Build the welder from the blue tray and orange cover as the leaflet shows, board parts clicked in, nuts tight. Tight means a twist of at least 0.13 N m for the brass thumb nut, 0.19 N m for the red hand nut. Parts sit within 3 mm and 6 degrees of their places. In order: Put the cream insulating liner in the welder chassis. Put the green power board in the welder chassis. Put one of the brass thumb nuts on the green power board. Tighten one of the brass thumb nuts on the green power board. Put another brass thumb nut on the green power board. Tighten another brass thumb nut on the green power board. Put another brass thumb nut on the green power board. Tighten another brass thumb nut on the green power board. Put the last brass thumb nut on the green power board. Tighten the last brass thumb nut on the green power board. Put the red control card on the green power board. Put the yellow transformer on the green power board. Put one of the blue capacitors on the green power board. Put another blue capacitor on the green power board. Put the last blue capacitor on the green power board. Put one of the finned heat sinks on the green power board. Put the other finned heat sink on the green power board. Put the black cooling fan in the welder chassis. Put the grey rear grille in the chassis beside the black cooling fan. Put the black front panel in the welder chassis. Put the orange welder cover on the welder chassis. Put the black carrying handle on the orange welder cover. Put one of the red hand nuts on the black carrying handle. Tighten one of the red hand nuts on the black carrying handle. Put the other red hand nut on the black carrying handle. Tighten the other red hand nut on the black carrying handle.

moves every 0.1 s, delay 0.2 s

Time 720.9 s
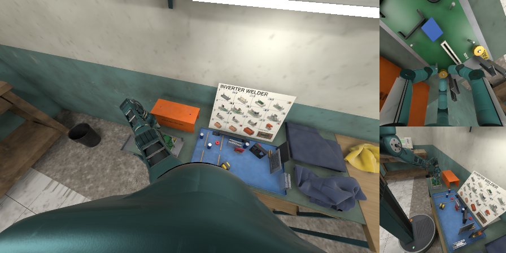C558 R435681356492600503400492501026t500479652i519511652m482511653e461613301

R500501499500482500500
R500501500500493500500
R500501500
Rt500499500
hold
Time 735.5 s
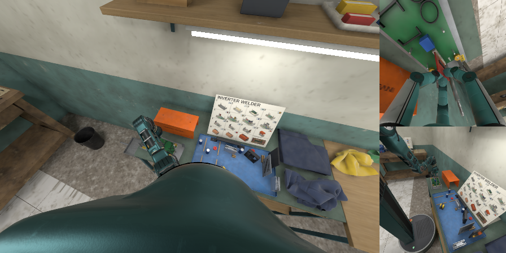C558 R436693346467594511406469483000t500494651i509505651m495503650e476636282

hold
R501501499
R502501499
R503501500
R503501501
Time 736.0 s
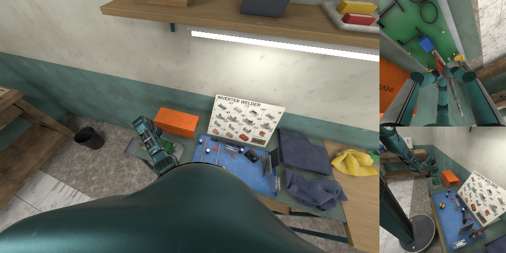C558 R436693345467594511406469483000t500494651i509505652m495503650e476636282

R501502502
hold
R499501501
R498501500
R498501499
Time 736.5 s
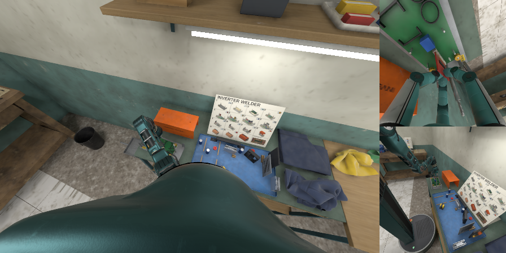C558 R436693346467594511406469483000t500494651i509505651m495503650e476636283

R498501499
R499501498
hold
R500501500
R501501501
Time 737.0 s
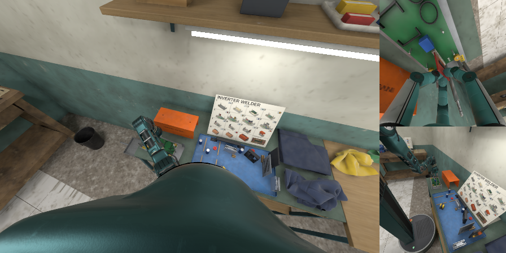C558 R436693345467594511406469483000t500494651i509505651m495503650e476636282

hold
hold
R500502500
R500503500
R500504500
R500505500
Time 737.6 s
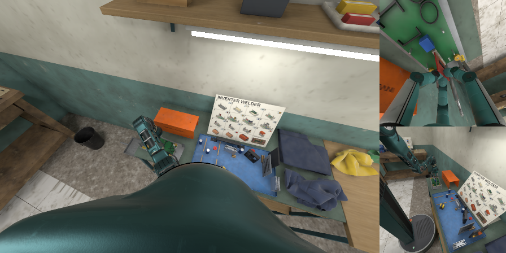C558 R436693346467594511406469483000t500494651i509505651m495503650e476636282

R500506500
hold
R500500500
R501500500
hold
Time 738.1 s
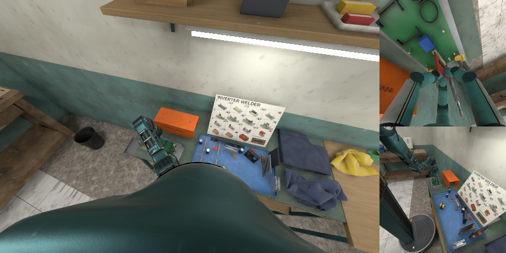C558 R436693346467594511406469483000t500494651i509505651m495503650e476636283

hold
hold
hold
R501501500
R501503500
R501504500
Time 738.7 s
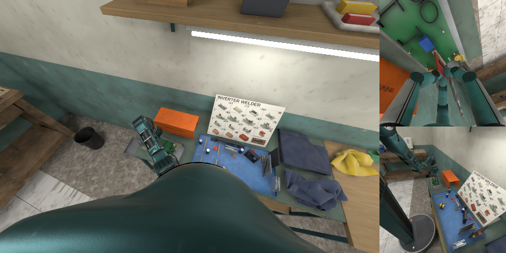C558 R436693346467594511406469483000t500494651i509505651m495503650e476636282

R501505499
hold
R501506500
hold
hold
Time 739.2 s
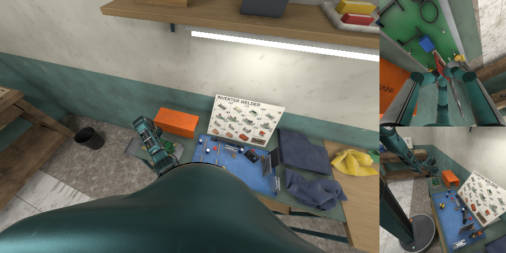C558 R436693346467594511406469483000t500494651i509505651m495503650e476636283

hold
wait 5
R500502500
R500503499t500528478i463479464m534481466
Rt500520486i471483476m525485478
Rt500502496i490494492m506496494
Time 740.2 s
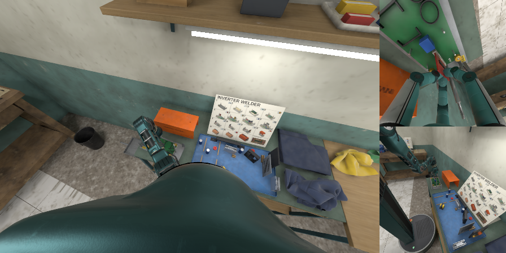C558 R436694346467594511406469483000t500494651i509505651m495503650e476636283

Rt500489501i505503500m491505501
Rt500488502i508504501m489506503
Rt500488503i508505502m488507504
Rt500494502i505503502m493504503
Rt500499501i501501501m498501501
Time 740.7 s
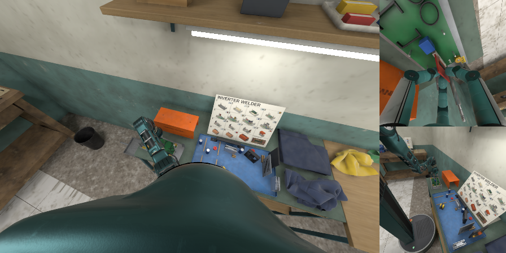C558 R436695345467594510406469483010t500486651i512507651m489506650e476636282

Rt500501500m501500500
hold
hold
R503485501
R510472503t500498500i502501500m498501500
R530478507499500499500t500492500i506504500m494504500
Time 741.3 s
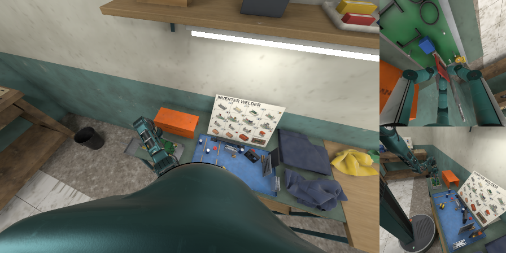C558 R436694345467594510406469483021t500481653i516509653m484509653e476636282

R550491509498501499500t500487500i511506500m489506500
R559500508499501499500t500485500i513508500m487508500
R561505505499501498500
R562506501499502497500
R561505497499502497500
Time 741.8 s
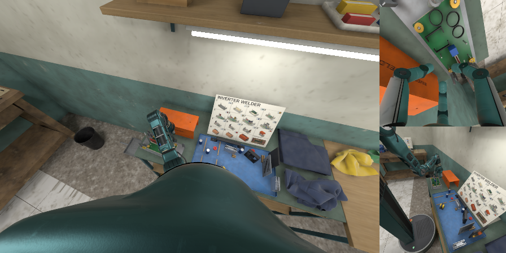C558 R459687349469595509406470485048t500467653i527516653m473516653e484639282

R560505492498502497500
R559505488498502497500
R559504484498501496500
R558503481498501496500
R556503477498502496500
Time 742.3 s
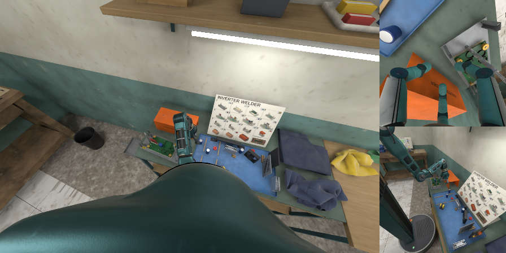C558 R492690346474596507404474489055t500464653i531518653m469518653e497643276

R554503473497502496500
R552502468496502496500
R550501465497502496500
R547500462497502496500
R544500459495503496500
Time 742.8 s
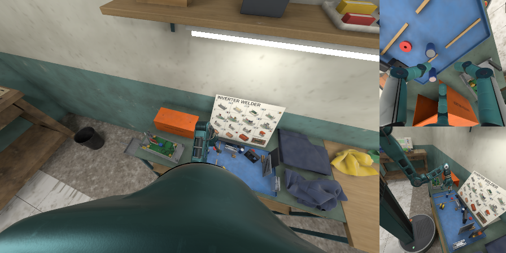C558 R523691331480598503402480493055t500464653i531518653m469518653e506646266

R539499457495503496500
R534499457495502497500
R527499462496502497500
R520501469496502497500
R513504478
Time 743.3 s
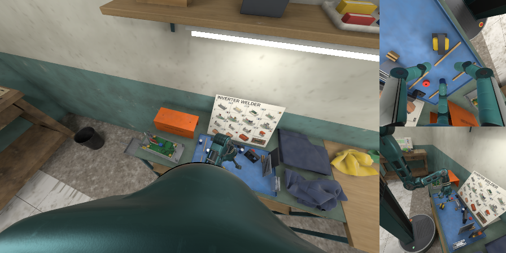C558 R544690310485599497401485498055t500464653i531518653m469518653e507649255

R507506486498500499500
R503504494
R501502498
hold
hold
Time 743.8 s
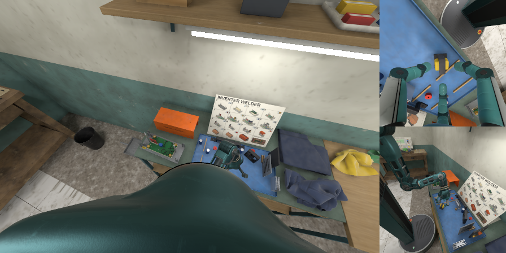C558 R551692299487599493401487500055t500464653i531518653m469518653e506649250

hold
R499507500
R499515499
R499519499500499499500
R499518499
R499515500500500500500
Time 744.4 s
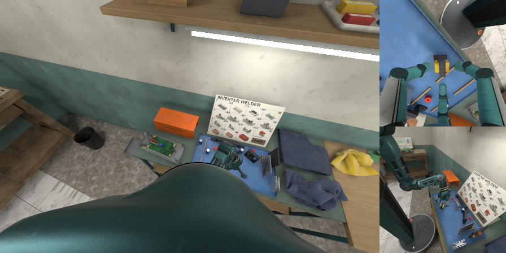C558 R551695299487599493401487500055t500464653i531518653m469518653e505649249

R500511500
R500506500
hold
R500500500
Rt500503500i497498500m503498500
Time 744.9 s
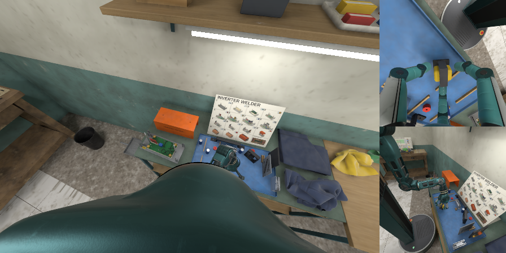C558 R550703299488599492401488500055t500464653i531518653m469518653e504649248

Rt500506500i495497500m505497500
hold
Rt500506500i495497500m505497500
Rt500503500i497499500m503499500
Rt500513495i483490493m517490493
Rt500526488i468482481m531482481
